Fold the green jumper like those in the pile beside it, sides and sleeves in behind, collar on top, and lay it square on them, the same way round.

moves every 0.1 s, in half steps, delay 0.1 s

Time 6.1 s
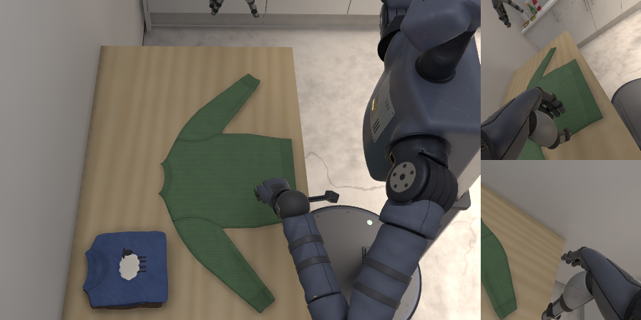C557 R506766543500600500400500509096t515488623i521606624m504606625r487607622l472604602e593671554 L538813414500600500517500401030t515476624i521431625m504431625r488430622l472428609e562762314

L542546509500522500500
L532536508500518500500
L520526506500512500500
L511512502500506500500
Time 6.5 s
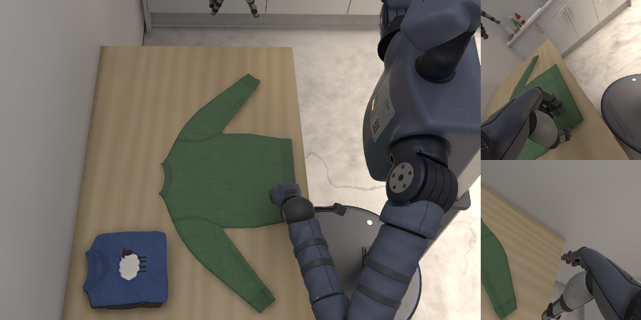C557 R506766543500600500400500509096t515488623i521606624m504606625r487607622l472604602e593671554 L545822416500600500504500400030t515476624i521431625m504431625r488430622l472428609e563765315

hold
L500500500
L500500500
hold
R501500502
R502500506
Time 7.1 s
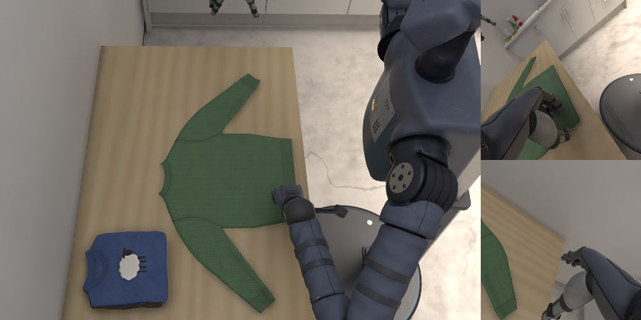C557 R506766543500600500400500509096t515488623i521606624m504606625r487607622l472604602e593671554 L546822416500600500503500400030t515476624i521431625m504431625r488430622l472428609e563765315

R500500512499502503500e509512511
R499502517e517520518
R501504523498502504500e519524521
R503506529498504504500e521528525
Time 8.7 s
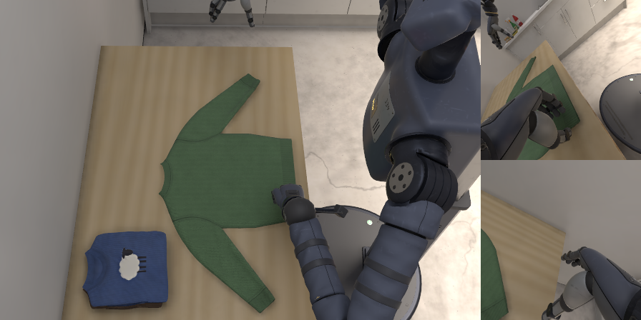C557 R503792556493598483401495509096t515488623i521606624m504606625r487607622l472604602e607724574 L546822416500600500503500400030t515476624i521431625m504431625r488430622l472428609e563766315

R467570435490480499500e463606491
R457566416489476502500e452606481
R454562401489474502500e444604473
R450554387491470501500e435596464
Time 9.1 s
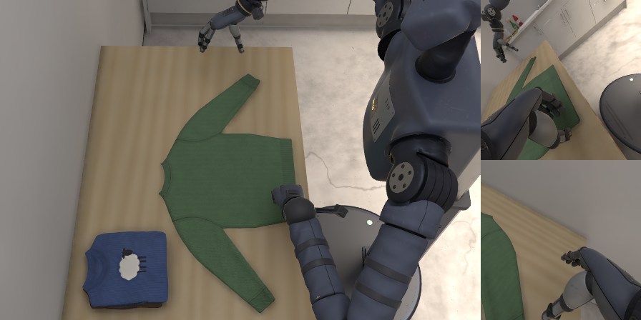C557 R495807538497597474400495492096t515488623i521606624m504606625r487607622l472604602e597748570 L546822416500600500503500400030t515476624i521431625m504431625r488430622l472428609e563765315

R447542372492466503500e425586456
R448532359496464505500e420576447
R451522353497462507500e415566441
R455512348497460507500e413554433
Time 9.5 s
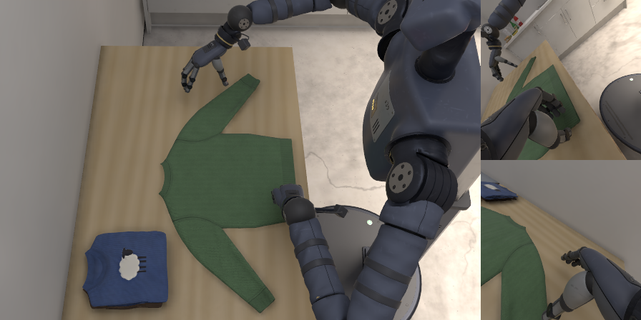C557 R484815508502596470407491466096t515488623i521606624m504606625r487607622l472604602e579765559 L546822416500600500503500400030t515476624i521431625m504431625r488430622l472428609e563766315

R461504343499458506500e412542429
R470496345502458506500e413530426
R478492350504460507500e418520422
R485486354507460507500e421510420
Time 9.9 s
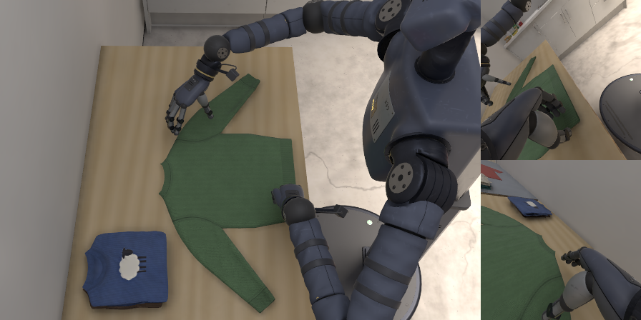C557 R477814474507596473423488438096t515488623i521606624m504606625r487607622l472604602e560772542 L546822416500600500503500400030t515476624i521431625m504431625r488430622l472428609e563766315

R494484360510460508500e427500421
R499482371510462508500
R503478381510464508500
R508478392511466509500
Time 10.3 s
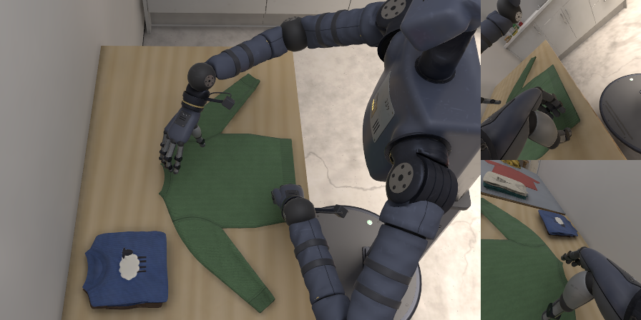C557 R476811445509598483445491417096t515488623i521606624m504606625r487607622l472604602e545771524 L546822416500600500503500400030t515476624i521431625m504431625r488430622l472428609e563765315

R511478404511470509500
R513480417511474509500
R513480429510476508500
R511482440510478508500
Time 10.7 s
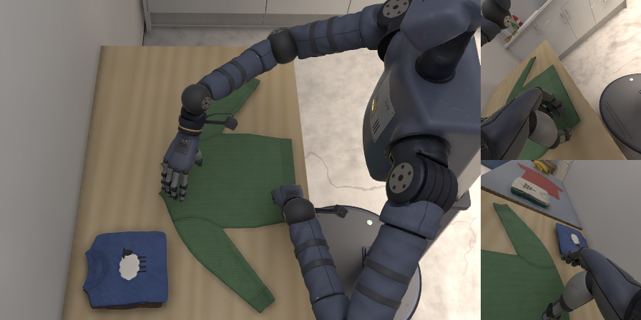C557 R479806427505600493465495407096t515488623i521606624m504606625r487607622l472604602e537768511 L546822416500600500503500400030t515476624i521431625m504431625r488430622l472428609e563765315

R510484450509482506500e476476463
R511488462508486504500
R507492474505490504500
R503494483502494503500
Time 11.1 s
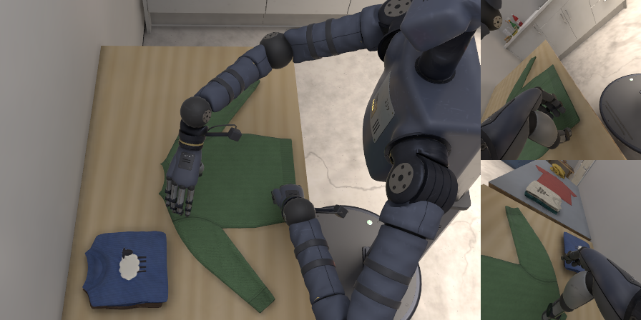C557 R481804418501600500475500403096t515488623i521606624m504606625r487607622l472604602e533764504 L546822416500600500503500400030t515476624i521431625m504431625r488430622l472428609e563765315

R503498493
hold
R500500500500500500500
hold
hold
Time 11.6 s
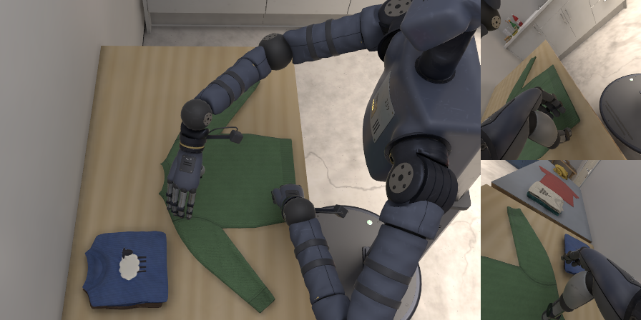C557 R481803417500600500477500403096t515488623i521606624m504606625r487607622l472604602e532763503 L546822416500600500503500400030t515476624i521431625m504431625r488430622l472428609e563765315

R502502499t500508501i500492501m500492500r500492500l500494503
R502506499t500512501i500488501m500488500r500488500l500491505 L500502500
R502512496t500512501i500487501m500488500r500488500
R501514494500498500500t500512500i500489500m500488500r500488500l501494503 L500502500
R500516493t500512500i500489500m500488500r500488500l501491503 L500502500
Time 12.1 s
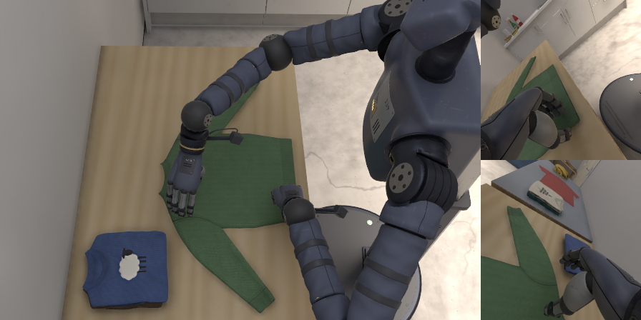C557 R481805416500600500477500403078t515500624i521592626m504594625r488594622l472596607e533764502 L546822416500600500503500400030t515476624i521431625m504431625r488430622l472428609e563766315

R500518493t500512500i500489500m500488500r500488500l501490502 L500504500
R502520492t500512500i500489500m500488500r500488500l500489501 L500504500
R502520492500498500500t500511500i500488500m500488500r500488500l500488500
R502520492t500510500i500495500m500493500r500495500l500489500 L500502500
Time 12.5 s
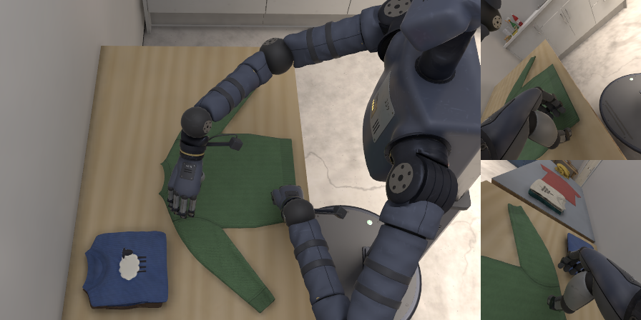C557 R481809415500600500478500403049t515515624i521578626m504579625r488579622l473583609e533766500 L545823416500600500503500400030t515476624i521431625m504431625r488430622l472428609e564766315

R502520492500498500500t500502500i500494500m500495500r500495500l500495500 L500504500
R502520492t500502500m500497500r500497500l500496500 L500504500
R502520492m500499500 L500504500
R502518492t501509498i500495499m500497499 L500504500
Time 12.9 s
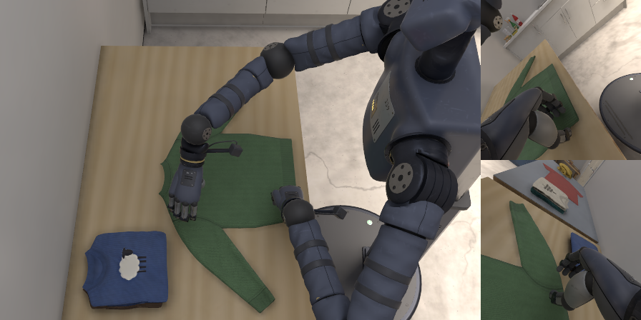C557 R482814413500600500479500402036t515520624i521571626m504572625r488572622l473574609e534767498 L545824416500600500503500400030t515476624i521431625m504431625r488430622l472428609e564766315

R500518493500498500500t500502500i500499500m500499500 L500504500
R500520493i500501500
R502520492 L500502500
R502520492500498500500 L500504500
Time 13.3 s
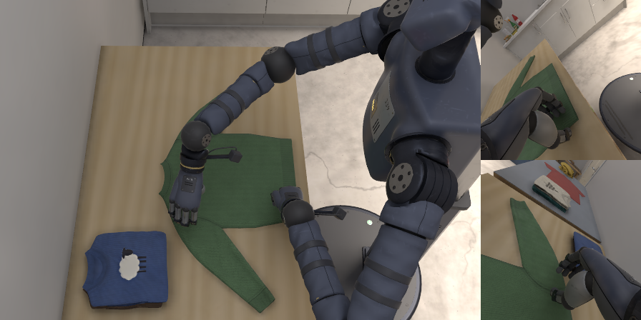C557 R482818411500600500480500402032t515523624i521570625m504571625r488572622l473573609e535769495 L545824416500600500503500400030t515476624i521431625m504431625r488430622l472428609e564766315

R502520492 L500504500
R503520493 L500504500
R503518493499498503500
R500516493 L500502500
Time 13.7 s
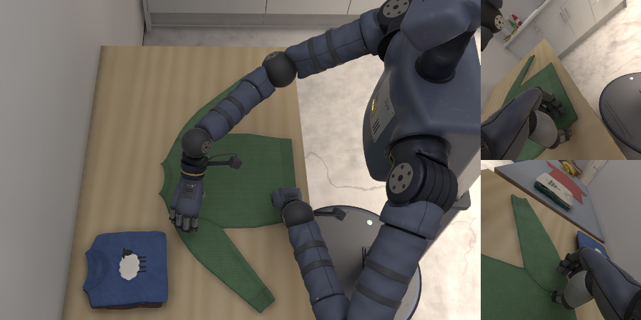C557 R482823409500600500481500402033t515523624i521571626m504571625r488572622l473573609e536770493 L545825415500600500503500400030t515476624i521431625m504431625r488430622l472428609e564766315

R500514493 L500502500
R501512494 L500502500
R501508497
R500504500
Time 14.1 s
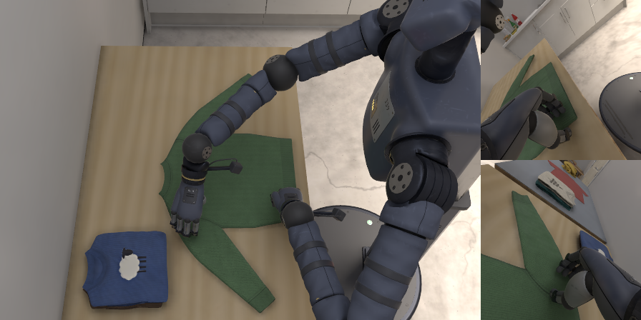C557 R482826408500600500482500402033t515523624i521571626m504571625r488572622l473573609e536771491 L545826415500600500503500400030t515476624i521431625m504431625r488430622l472428609e564767315

hold
hold
hold
R500500500 L500502500
R500502500
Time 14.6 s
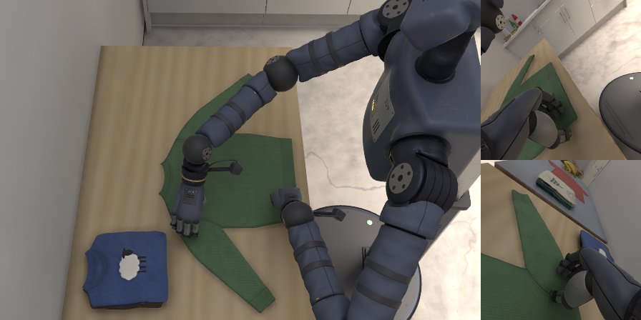C557 R482826408499600500482500402033t515523624i521571626m504571625r488572622l473573609e536771491 L545826415500600500503500400030t515476624i521431625m504431625r488430622l472428609e564767315

R500504500 L501502502
L501504502
R500502500
R500502500 L500502500
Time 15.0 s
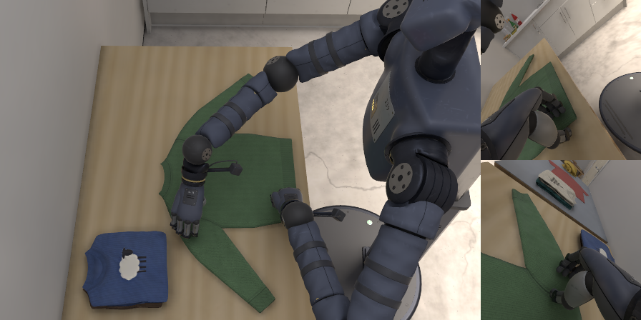C557 R482827408499600500482500402033t515523624i521571626m504571625r488572622l473573609e536771491 L545827416500600500503500400030t515476624i521431625m504431625r488430622l472428609e564767316

R500504500 L500502500
L500502500
R501502502 L500502500
R501502502 L500504500
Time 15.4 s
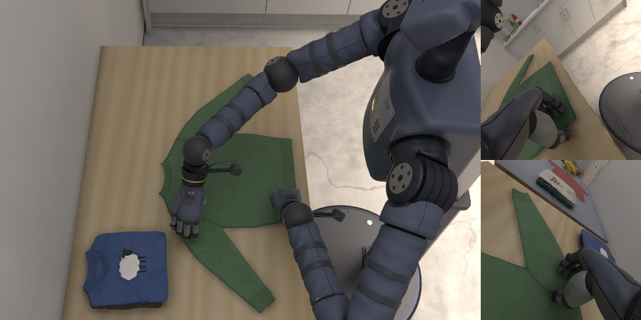C557 R482827408499600500482500402033t515523624i521571625m504571625r488572622l473573609e537772491 L545827416500600500503500400030t515476624i521431625m504431625r488430622l472428609e564767316

R500504500
R500504500
L500502500
R500506500 L500504500
hold
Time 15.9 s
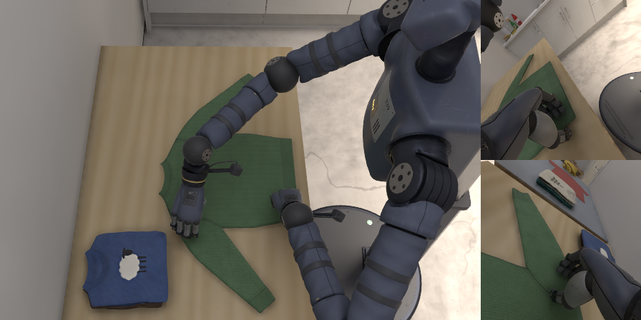C557 R482827408499600500482500402033t515522624i521570625m504570625r488572622l473573609e537772491 L545828416500600500503500400029t515476624i521431625m504431625r488430622l472428609e564767316

L499504498m500499500
Li500499500
Rt500501500m500501500
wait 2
R501506502t500505500i500495500m500496500r500495500l500495500 Lt500495500i500504500m500504500r500505500l500505500
L500504500502502499500
R501506504t500506500i500495500m500495500r500495500l500495500 L500504500504502499500t500495500m500504500r500505500l500505500
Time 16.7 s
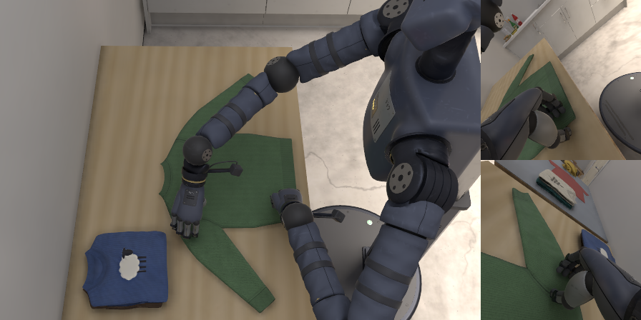C557 R482827408499600500482500402029t515524625i521568626m504568625r488568622l473570609e537772491 L545828416500600501502501400024t515472624i521433625m504434625r488434622l472432609e564767316

Rt500506500i500494500m500495500r500495500l500495500 L499504498506500498500t500495500i500504500m500504500r500505500l500505500
R501506504r500495500l500495500 Li500504500m500504500r500505500l500505500
Rt500506500i500494500m500495500r500495500l500495500 L498504501t500495500i500504500m500504500r500505500l500505500
R501506504t500506499i500494499m500495500r500495500l500495500 L499504503501500502500t500494499i500504500m500504500r500505500l500505500
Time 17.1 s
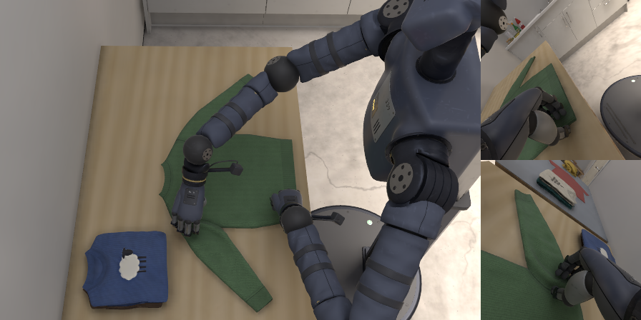C557 R482827409499600500482500402019t515529625i521562626m504563625r488562622l472564609e537772491 L545828416501600504502504400017t515470625i521438625m504438625r488439622l472438609e565766315

Rt500507499i500494499r500495500l500495500 Lt500493499i500504500m500504500r500505500l500505500
R501506504t500506500i500494500m500495500r500494500l500495500 L499504503i500505500m500505500r500505500l500505500
Rt500505500m500496500r500494500l500495500 L499504503t500495500i500505500m500505500r500505500l500505500
R499506503t500505500i500495500m500496500r500494500l500495500 L498504501t500496500i500505500m500505500r500505500l500505500
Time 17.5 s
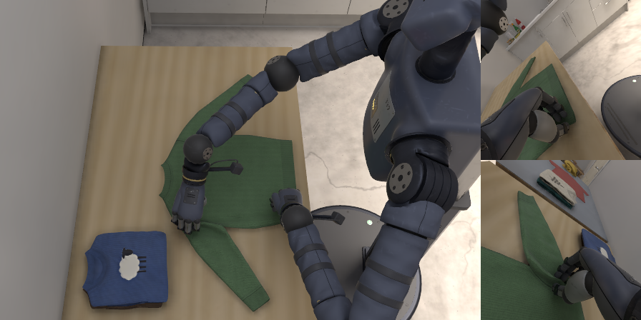C557 R483827409499600500482500402007t515534625i521556626m504557625r488556622l472558609e537772492 L545828417500600505502505400006t515464624i521442625m504443625r488445622l472444609e565767315

R501506504t500507499i500494499m500495500r500494500l500495500 L498504501t500496500i500505500m500505500r500506500l501505500
Ri500494499m500495500r500494500l500495500 Lt500495500i500506500m500505500r500506500l501505500
R499506503t500507499i500495499m500495500r500495499l500495500 L500506500t500495500i500506500m500505500l500504500
R499508503t500502500i500495499m500495500 L500506500t500494500i500507499m500505500l500503500
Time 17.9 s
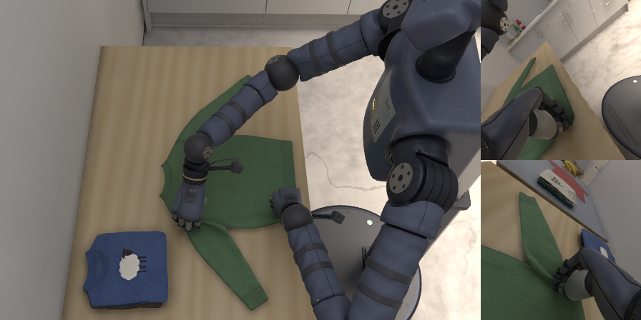C557 R483827410499600500482500402000t515537625i521552626m504552626r487549622l472551609e537772492 L545828417500600505502505400000t515460625i521448626m504448626r487452622l472450609e565767316

R501508504m500494500 Lt500493499i500506498m500505499
Rt500507498i499496499m500498499r500499500l501499500 Lt501493499i500502499m500501499
R501508504t501513496i499494498m500497498 L497506499499500498500t501492497i500504499m500502499
Rt501517495i499492497m500497497 Lt502488496i499506498m500503499
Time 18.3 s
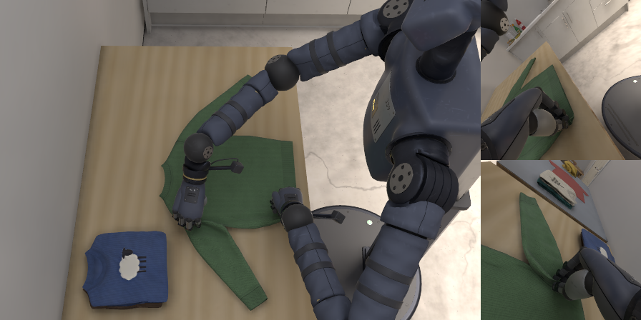C557 R483827410499600500482500402000t515537625i521551626m504551626r487547621l472549609e537772493 L545827417500600505502505400000t514459626i521450625m504449626r488453622l472451609e564767316

Lt502487495i499508497m500504498
L499504498
Ri499492497 L499504498
hold
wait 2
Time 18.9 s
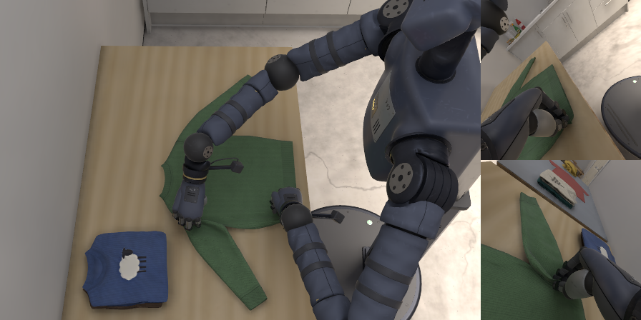C557 R483827410499600500482500402000t515538625i521552626m503551626r487547621l473549609e537772493 L545828417500600505502505400000t513457624i522450625m503451625r488453622l472451609e564767316

R498504501t502521492i499488495m501494497 L500500500t503483493i498511495m501504498
R499500503501498497500t503529487i498484493m501492496 L500498500497500499500t504475488i498515493m501506497
R499494503t503529487i498483493 L498494501494500502500t505475488
R499488506500498500500 L498488504493500500500i499516493
R499484510500498500500 L500486507493500500500
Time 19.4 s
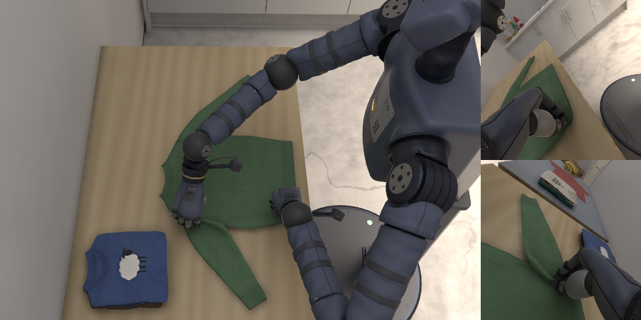C557 R483826411500600500483500401000t513540625i517552626m503550625r487547621l473549609e537772494 L545826417500600501502501400000t513455624i519449626m504451625r488453622l472451609e563768317

R500482512 L501486509491500501500
R499484513496498501500 L500488512488500500500
R498486516493496500500 L499490513486500500500
R499488517490496499500 L499492513483500499500
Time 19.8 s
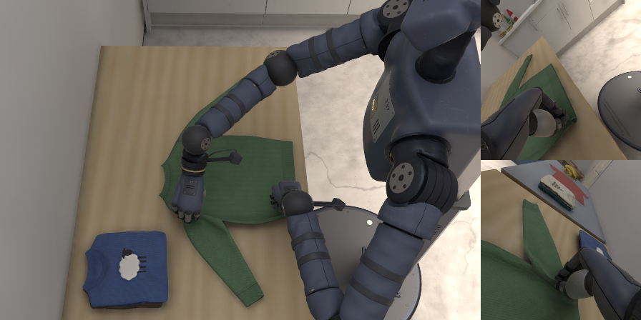C557 R482822413500600498485498401000t513540625i517552626m503550625r487547621l473549609e537771497 L545824419500600492502492400000t513454623i522450625m504451625r488453622l472451609e559771321

R499490520490496499500 L499492513483500499500
R499492520490496499500 L500494514484500498500
R499492520490496499500 L500494514486500500500
R500494519493498500500m502492496 L502494513487500502500t503493498i499504498m501501499r500496500l500496500
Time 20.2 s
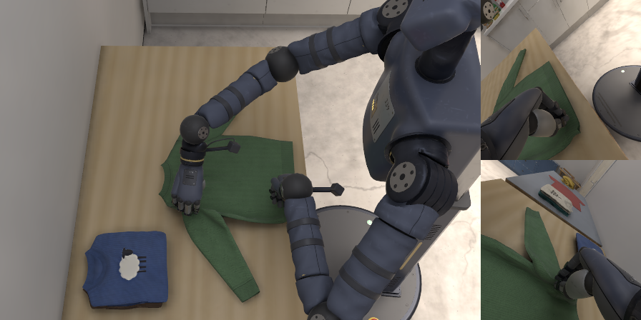C557 R482820418501599490488490401000t513540625i517552626m503550625r487547621l473549609e538773502 L545822422501598480502480402000t513454623i522450625m504451625r488453622l472451609e553775329

R499494517494498499500 L500494512488500500500
R499496513 L501498509
R499498510497498499500 L500498507496500501500t501493497i499505498m500501499
Lt501499499i499502499m499500500
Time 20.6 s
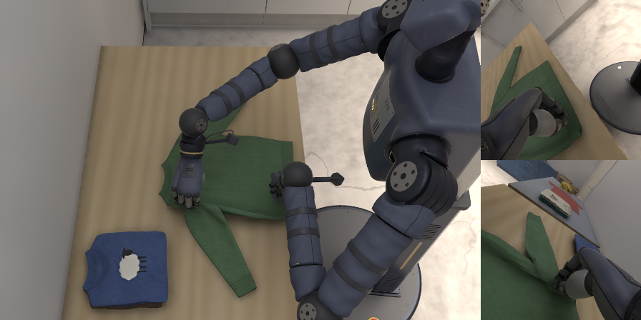C557 R482819420501599487489487401000t513540625i517552626m504551626r487547621l473549609e539773504 L545821424501597474503474403000t514455624i522448626m504450625r488449622l472447609e550777334

Lt501500499i500502499
Lt501499499
Lt501498499
hold
L501500497502500499500t500504500i500496501m500494501r500494500l499494501
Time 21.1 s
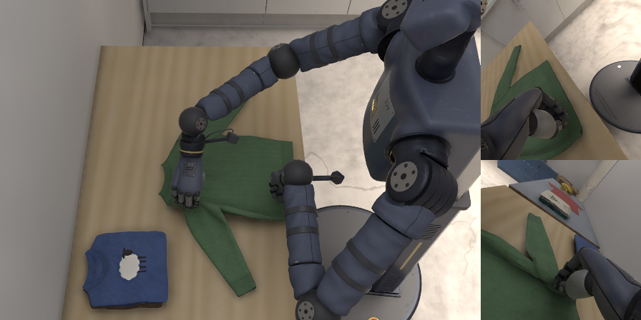C557 R482819421501599486489487402000t513540625i517552626m504551626r487547621l473549609e539773504 L545821424500597474503474403000t514456623i522448625m503450625r488449622l472447609e550777334

L500500493504500499500t500517501i501485502m500488501r500486501l499488501
L498498489507500500500t501522501i500478501m499480502r500482500l500480500
L497496485510500501500t500521500i499484500m501480500r500482500l500486500
L498498482512500500500t500512500i499489499m501488499l501492500
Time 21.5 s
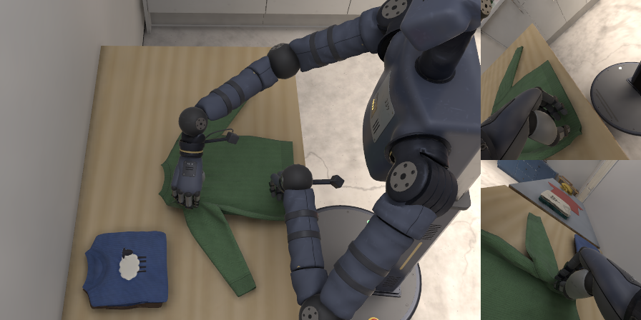C557 R482819421501599486489487402000t513540625i517552626m504551626r487547621l473549609e539773504 L545821422500598479502479402031t514476624i522429627m503431627r488431622l472429610e552775330

L498500482513500498500m501494499l501494499
L498498482514500500500l501495499
L496498483513500501500t501500500i499500499
L497500485514500500500
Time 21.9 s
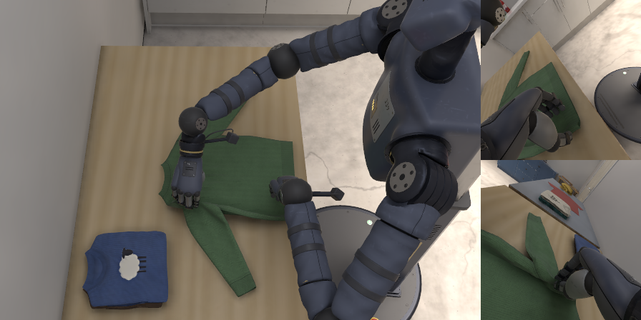C557 R482819421501599486489487402000t513540625i517552626m504551626r487547621l473549609e539773504 L544821418500599489502489401041t514482624i522425626m504425626r487425622l473424609e557770322

L498500487514500500500
L497500488514500500500
L498500489514500500500
L497506492512500500500
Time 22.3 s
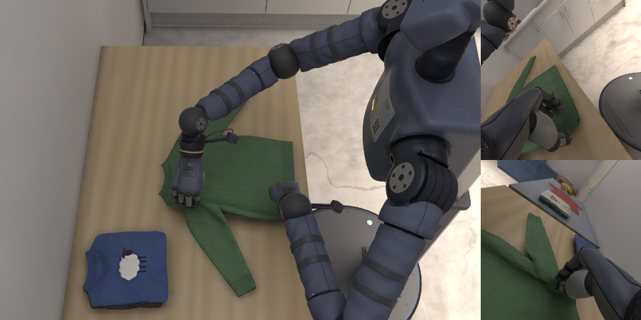C557 R482819421501599486489487402000t513540625i517552626m504551626r487547621l473549609e539773504 L544821416500600500502500400041t515481624i521426625m504425626r487425622l473423609e562766316

L497510492512500500500
L497516492513500501500
L497518492513500501500
L498518494510500501500
